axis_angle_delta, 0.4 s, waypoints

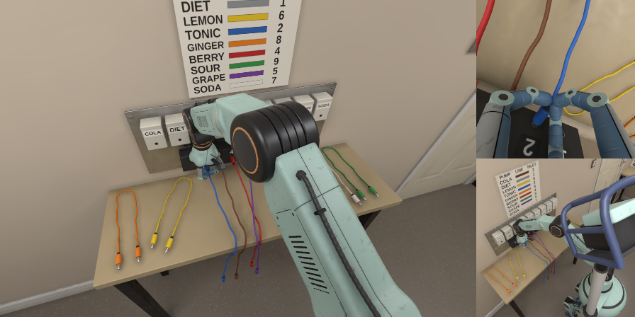R 602 146 913, 5 0 -100, 2 100 0, 0, tips 0 -14 133, 5 1 134, -4 3 134. Base. Camera 52 187 1515, 69 -20 -69, -28 -96 0

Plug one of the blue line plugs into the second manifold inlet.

position: 0.4 0.0 0.2; rotation: 0.00 -1.00 -0.01 4.2; gripper: 2.0; thumb: 0.0 2.0 -1.6; index: -2.6 -1.3 -3.0; middle: 2.6 -1.5 -3.0
base: 0.0 0.0 0.0
